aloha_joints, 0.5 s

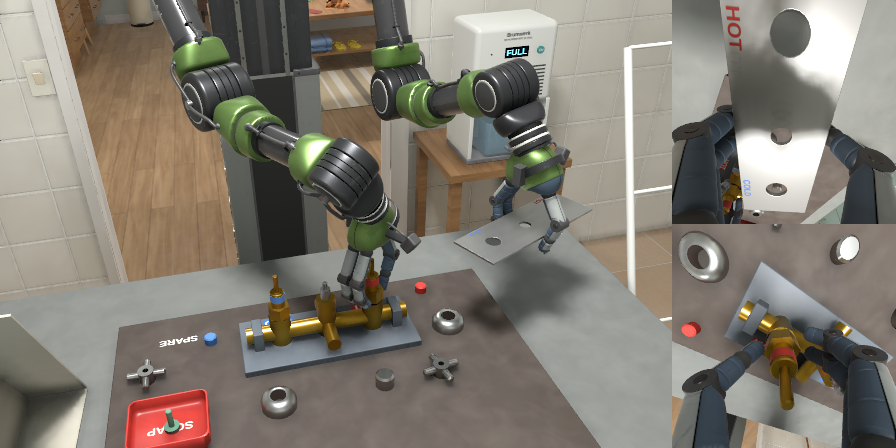R joints -25 33 60 36 -100 81, 577 72 93, 5 -5 -100, 62 -78 7, 42, tips 0 -30 146, 12 28 146, -12 29 146. L joints 10 11 103 -9 -76 -168, 577 329 153, -1 0 -100, 92 40 -1, 56, tips 0 38 145, 12 -35 146, -12 -35 146. Torso joints 790. Base. Camera 1346 -131 693, -84 17 -51, 22 98 -4
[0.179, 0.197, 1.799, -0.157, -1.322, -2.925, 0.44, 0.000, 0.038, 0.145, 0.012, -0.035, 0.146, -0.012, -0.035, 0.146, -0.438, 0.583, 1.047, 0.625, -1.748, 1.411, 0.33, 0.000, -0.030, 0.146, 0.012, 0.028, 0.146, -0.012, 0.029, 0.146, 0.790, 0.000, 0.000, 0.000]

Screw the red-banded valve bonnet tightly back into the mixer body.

[0.179, 0.196, 1.803, -0.156, -1.325, -2.925, 0.32, 0.000, 0.030, 0.144, 0.012, -0.031, 0.145, -0.012, -0.031, 0.146, -0.462, 0.687, 0.867, 0.496, -1.969, 0.926, 0.22, 0.000, -0.022, 0.145, 0.012, 0.023, 0.146, -0.012, 0.022, 0.146, 0.790, 0.000, 0.000, 0.000]
